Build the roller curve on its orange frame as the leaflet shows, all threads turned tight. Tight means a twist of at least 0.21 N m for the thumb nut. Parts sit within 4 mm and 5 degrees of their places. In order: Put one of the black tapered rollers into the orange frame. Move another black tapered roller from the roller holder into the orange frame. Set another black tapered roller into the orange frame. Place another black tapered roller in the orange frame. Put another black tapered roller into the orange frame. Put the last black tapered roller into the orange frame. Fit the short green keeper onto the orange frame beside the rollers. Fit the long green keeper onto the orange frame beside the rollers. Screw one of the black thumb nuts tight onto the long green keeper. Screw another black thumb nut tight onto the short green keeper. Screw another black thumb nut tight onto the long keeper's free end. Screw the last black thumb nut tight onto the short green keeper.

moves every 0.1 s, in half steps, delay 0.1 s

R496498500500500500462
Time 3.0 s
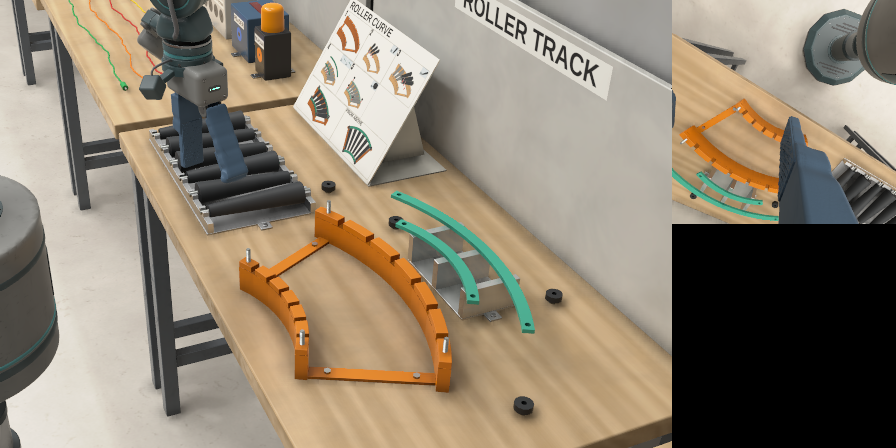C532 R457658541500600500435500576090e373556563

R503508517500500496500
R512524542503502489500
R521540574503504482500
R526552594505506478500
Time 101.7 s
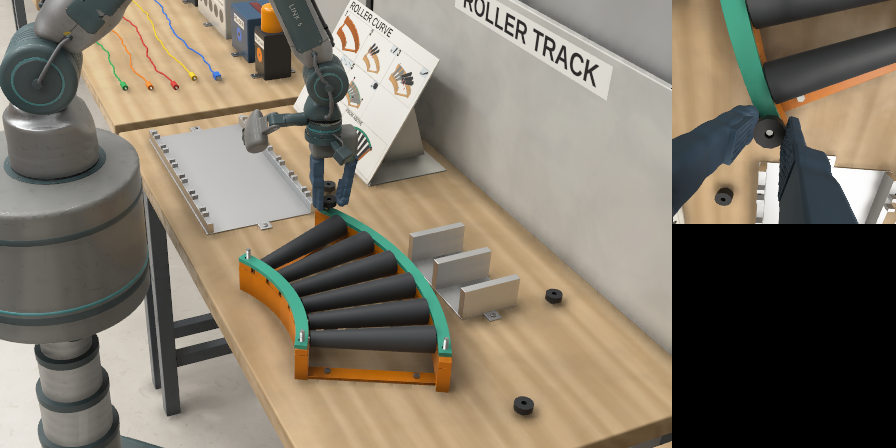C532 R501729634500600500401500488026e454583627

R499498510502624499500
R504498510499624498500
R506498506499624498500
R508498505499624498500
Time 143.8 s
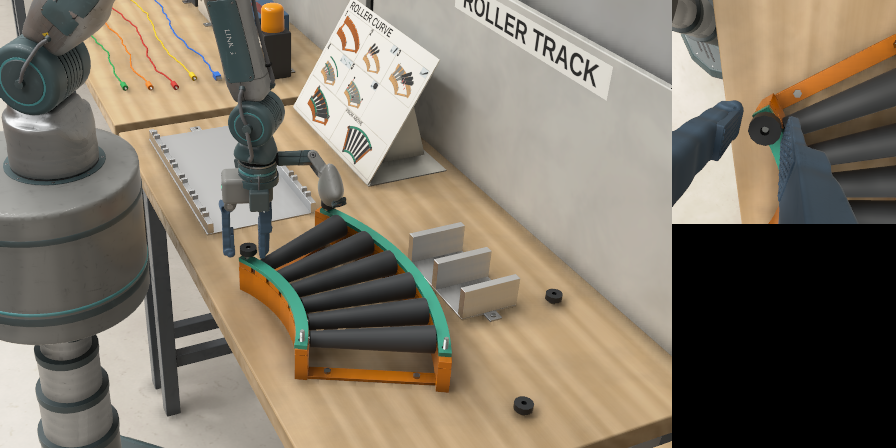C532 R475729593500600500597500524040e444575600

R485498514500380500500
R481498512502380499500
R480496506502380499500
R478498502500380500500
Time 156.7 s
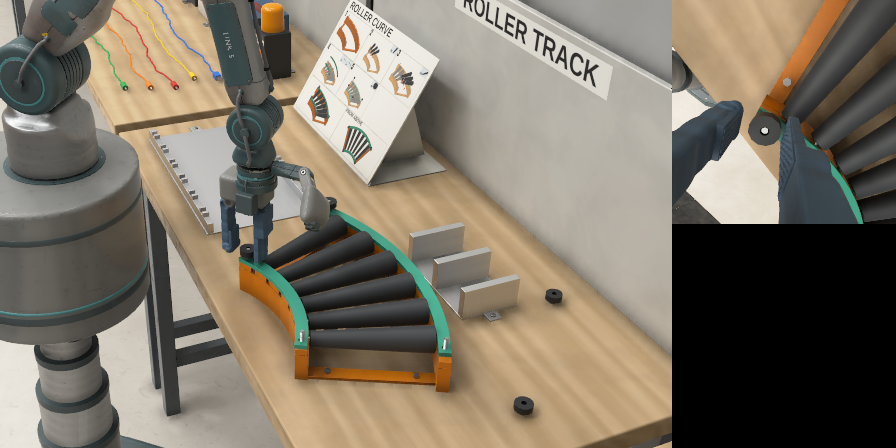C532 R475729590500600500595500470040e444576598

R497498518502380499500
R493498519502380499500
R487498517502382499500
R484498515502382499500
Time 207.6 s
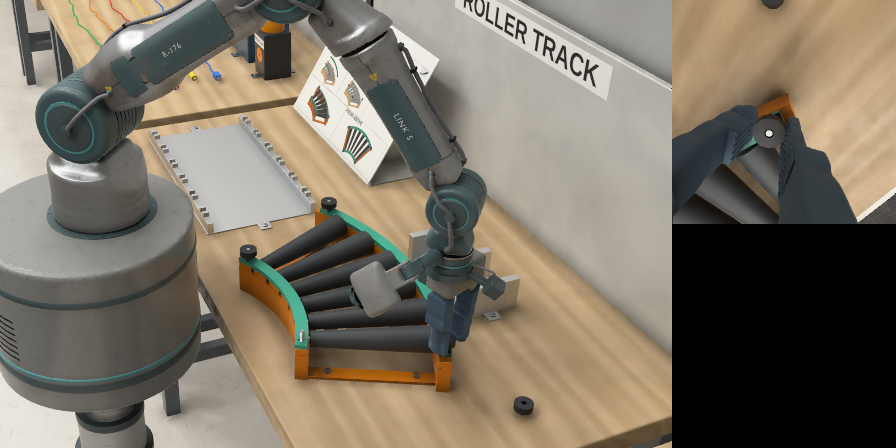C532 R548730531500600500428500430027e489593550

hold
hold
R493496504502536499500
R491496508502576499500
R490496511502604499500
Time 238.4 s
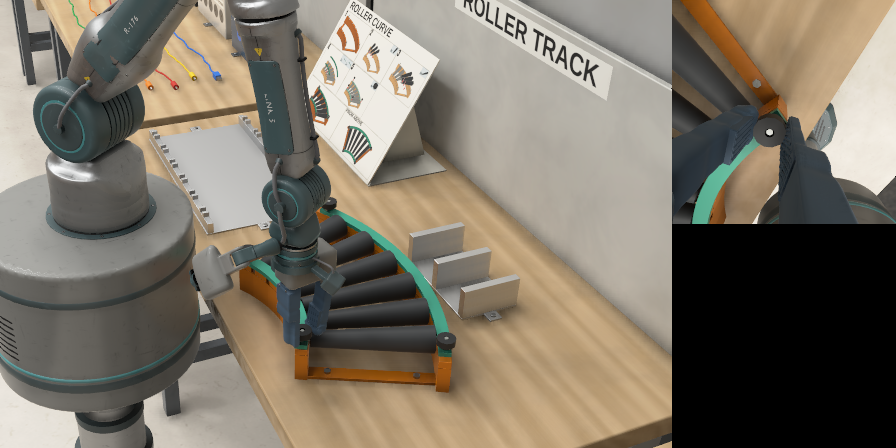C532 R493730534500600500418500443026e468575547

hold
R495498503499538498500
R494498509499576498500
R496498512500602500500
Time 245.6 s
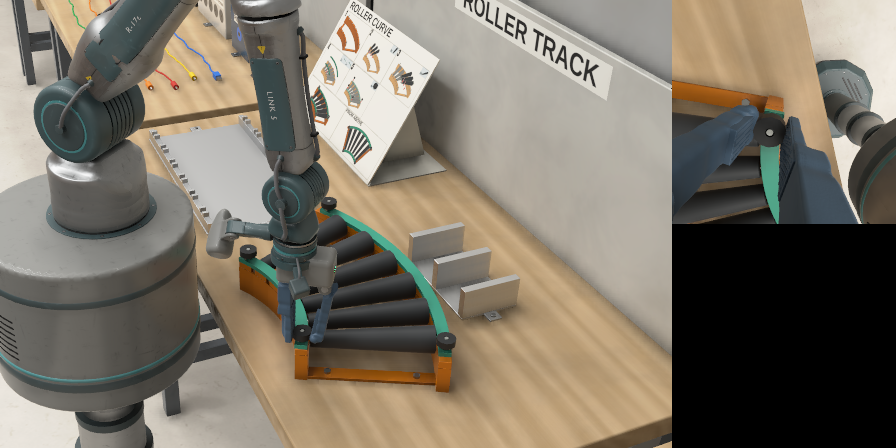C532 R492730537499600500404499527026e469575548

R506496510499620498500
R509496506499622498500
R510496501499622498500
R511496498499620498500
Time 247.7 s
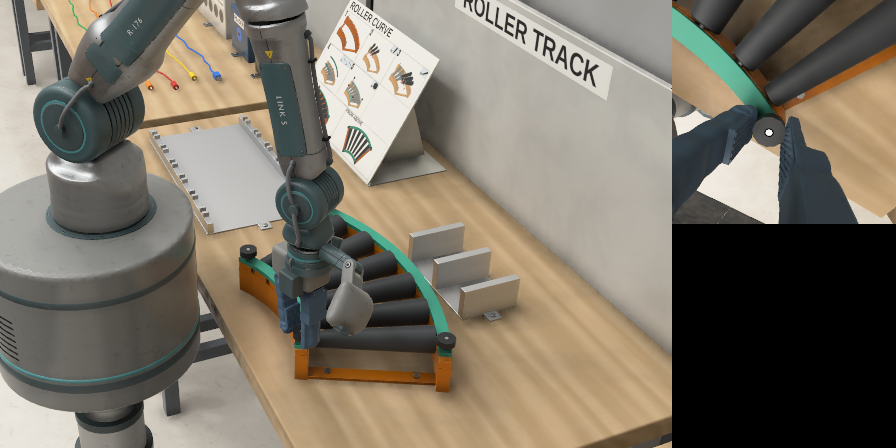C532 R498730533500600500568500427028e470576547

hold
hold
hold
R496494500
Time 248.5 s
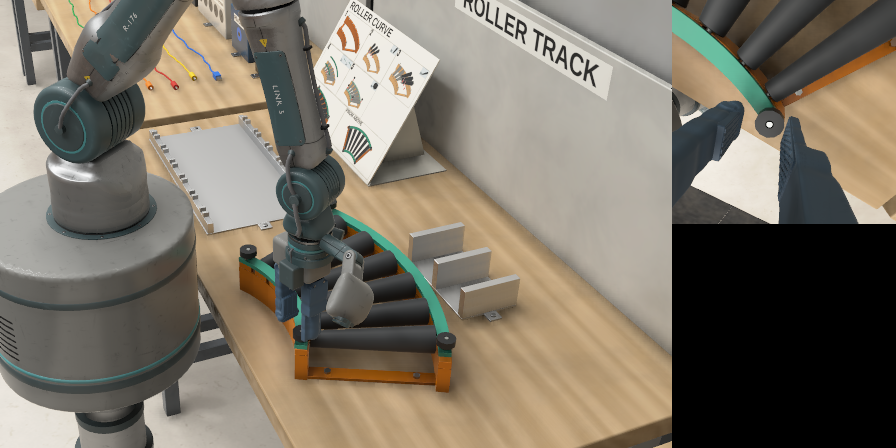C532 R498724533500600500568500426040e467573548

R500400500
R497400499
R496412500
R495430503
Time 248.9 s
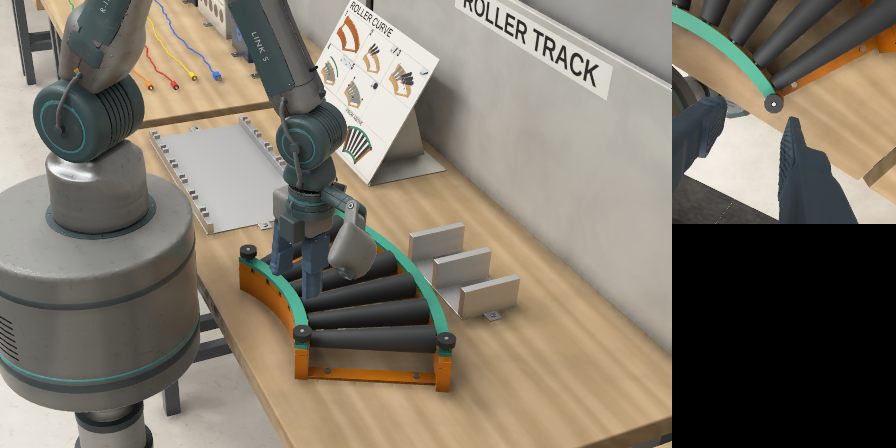C532 R498704533500600500568500426055e451563556

R497460502
hold
hold
hold
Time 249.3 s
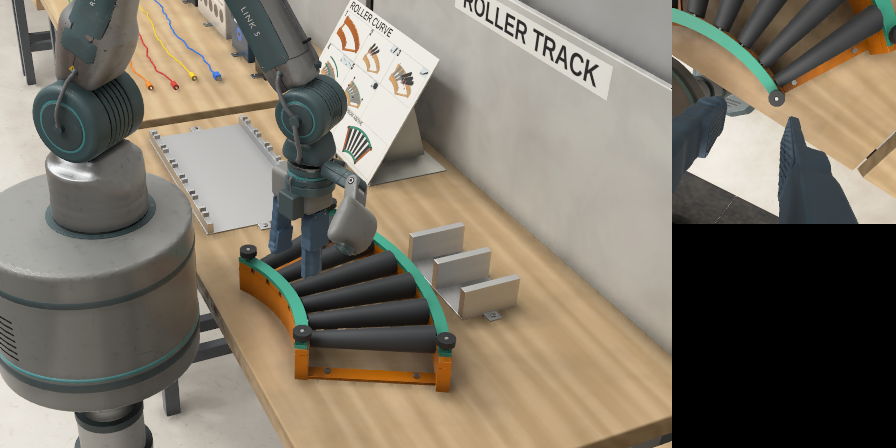C532 R498698533500600500568500426055e444560560

hold
hold
hold
hold
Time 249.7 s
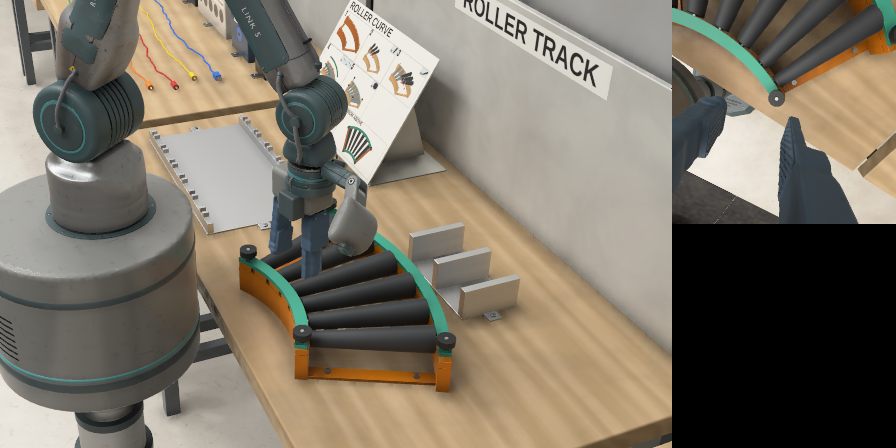C532 R498698533500600500568500426055e444560560

hold
hold
hold
hold
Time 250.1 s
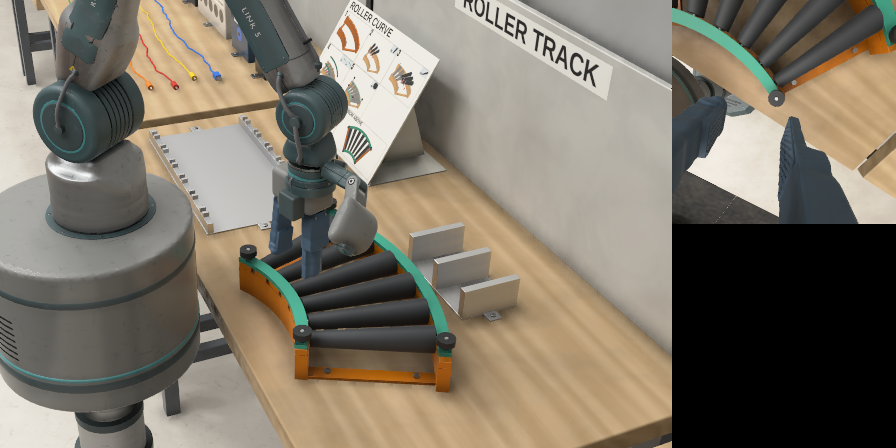C532 R498698533500600500568500426055e444560560

done
